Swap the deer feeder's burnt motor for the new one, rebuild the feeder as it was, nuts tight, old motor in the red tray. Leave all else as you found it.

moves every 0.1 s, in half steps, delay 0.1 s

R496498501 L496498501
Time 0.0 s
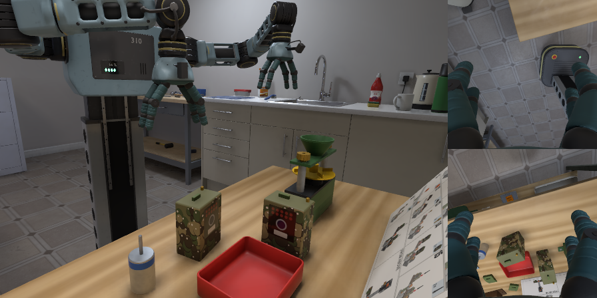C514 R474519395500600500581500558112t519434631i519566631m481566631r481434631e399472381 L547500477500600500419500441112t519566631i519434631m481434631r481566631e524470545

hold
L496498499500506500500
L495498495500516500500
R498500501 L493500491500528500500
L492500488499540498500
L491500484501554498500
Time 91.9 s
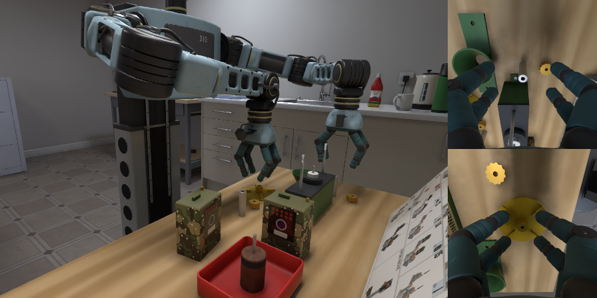C514 R524555412500600500422500563030t519477631i519523631m481523631r481477631e471491358 L580546417500600500578500438064t518540631i519460631m481460631r481540631e572488493

R499560502
R499564502
R497550500
hold
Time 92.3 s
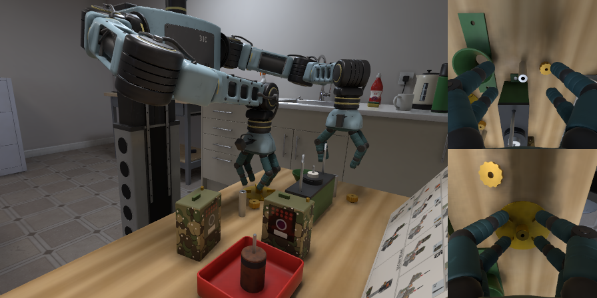C514 R524563412500600500422499563030t519477631i519523631m481523631r481477631e471495359 L580546417500600500578500438064t518540631i519460631m481460631r481540631e572488493

R497512500
hold
hold
hold
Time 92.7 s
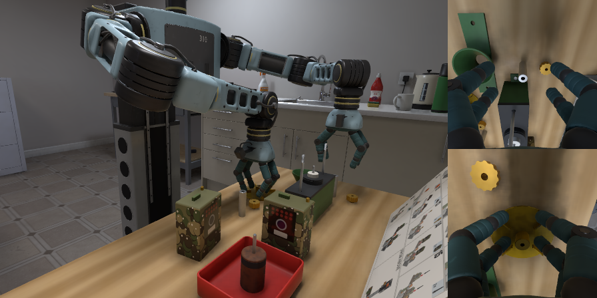C514 R524566412500600500422500563030t519477631i519523631m481523631r481477631e471496359 L580546417500600500578500438064t518540631i519460631m481460631r481540631e572488493

Rm500495500r500505500
Rm500492498r500508498
Rm500492498r500508498
Rm500492498r500508498
Rm500493498r500507498
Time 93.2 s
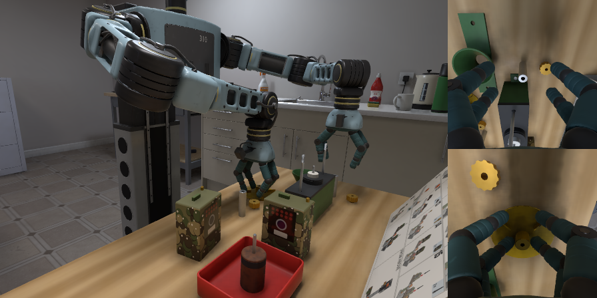C514 R524566412500600500422500563030t519477631i519523631m481516630r481484630e471496359 L580546417500600500578500438064t518540631i519460631m481460631r481540631e572488493

Rm500492497r500508497
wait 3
R499464502
R499430502
R499396502
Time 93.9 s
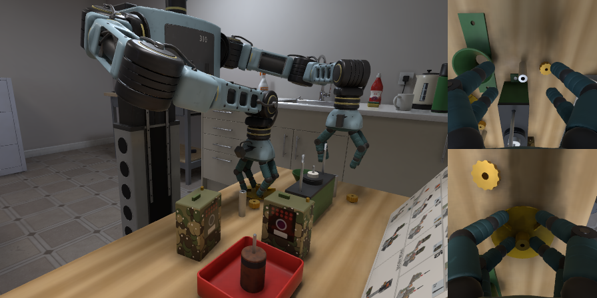C514 R524562412500600500422500563030t519477631i519523631m481516630r481484630e471494359 L580546417500600500578500438064t518540631i519460631m481460631r481540631e572488493

R497382500
R497374500
R498370499e509438489
R504368493
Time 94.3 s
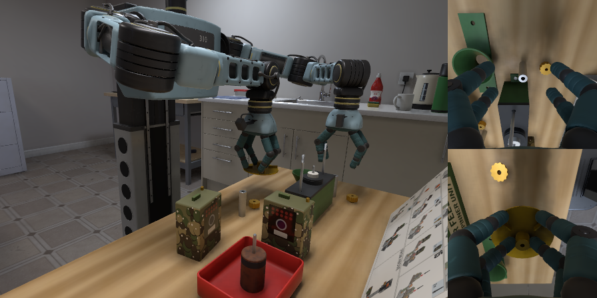C514 R524544412501600500422500563030t519477631i519523631m481516630r481484630e471487356 L580546417500600500578500438064t518540631i519460631m481460631r481540631e572488493

R513370485
R532380469
R551394451
R569418436
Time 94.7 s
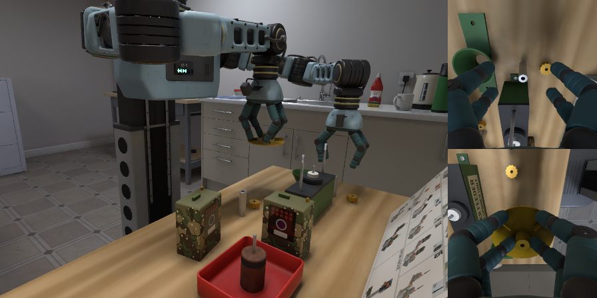C514 R528525408500600500422500563030t519477631i519523631m481516630r481484630e473478356 L580546417500600500578500438064t518540631i519460631m481460631r481540631e572488493

R582440421
R592464413
R593486409
R582516421
